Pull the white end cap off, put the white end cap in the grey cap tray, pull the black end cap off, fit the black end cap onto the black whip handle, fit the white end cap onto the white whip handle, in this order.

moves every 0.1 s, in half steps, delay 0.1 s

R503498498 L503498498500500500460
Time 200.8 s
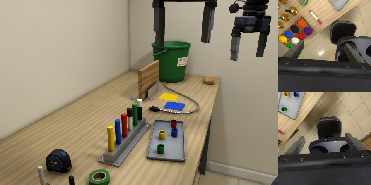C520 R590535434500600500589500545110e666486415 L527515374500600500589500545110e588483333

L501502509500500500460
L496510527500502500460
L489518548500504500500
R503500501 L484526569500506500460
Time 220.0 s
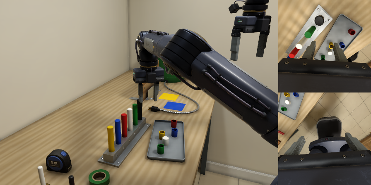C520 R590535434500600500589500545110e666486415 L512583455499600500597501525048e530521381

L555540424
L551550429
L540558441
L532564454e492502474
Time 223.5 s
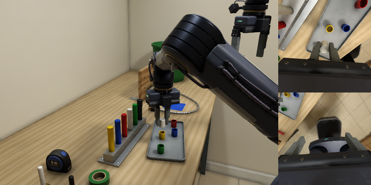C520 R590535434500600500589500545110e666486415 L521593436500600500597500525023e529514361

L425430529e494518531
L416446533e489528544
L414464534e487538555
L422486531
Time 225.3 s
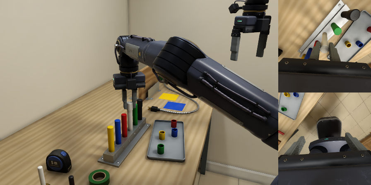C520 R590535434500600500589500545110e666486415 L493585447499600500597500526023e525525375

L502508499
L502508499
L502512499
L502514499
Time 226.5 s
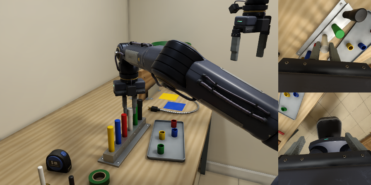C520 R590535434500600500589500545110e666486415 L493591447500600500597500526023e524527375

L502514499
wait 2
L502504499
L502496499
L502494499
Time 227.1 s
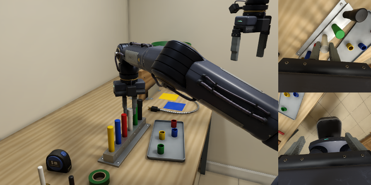C520 R591535434500600500589500545110e666486415 L493591447500600500597500526023e524527375

hold
hold
L502494499500500500525
hold
hold
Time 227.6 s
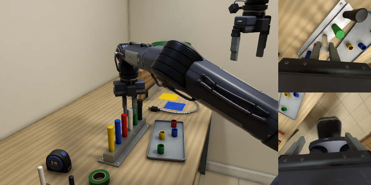C520 R590535434500600500589500545110e666486415 L493591447500600500597500526023e524527375

hold
L504496499
hold
L504490499
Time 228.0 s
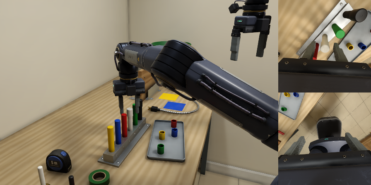C520 R590535434500600500589500545110e666486415 L493590447500600500597500526048e524527375

L502476499
L502460499
L504450499e505494504
L509440496
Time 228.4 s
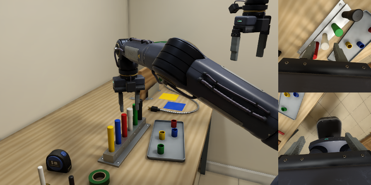C520 R590535434500600500589500545110e666486415 L493586447500600500597500526048e525525376

L519434492
L527440489
L533452488
L531468489
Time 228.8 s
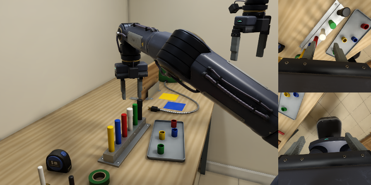C520 R590535434500600500589500545110e666486415 L496573446500600500597500526048e528520374

L527478489
L517488493
L509494496
hold
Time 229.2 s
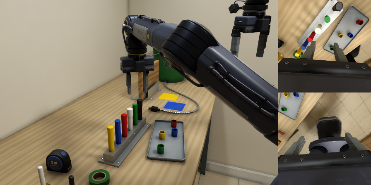C520 R590535434500600500589500545110e666486415 L501568444500600500597500526048e530516371

hold
hold
hold
hold
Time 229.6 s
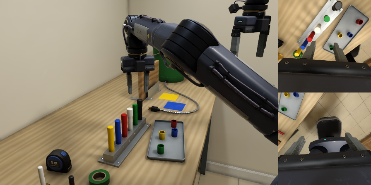C520 R590535434500600500589500545110e666486415 L501568444500600500597500526048e530516371

hold
hold
hold
hold
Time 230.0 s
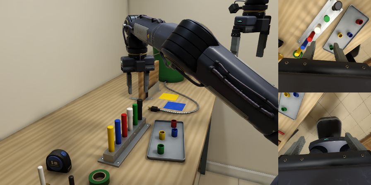C520 R590535434500600500589500545110e666486415 L501568444500600500597500526048e530516371

done
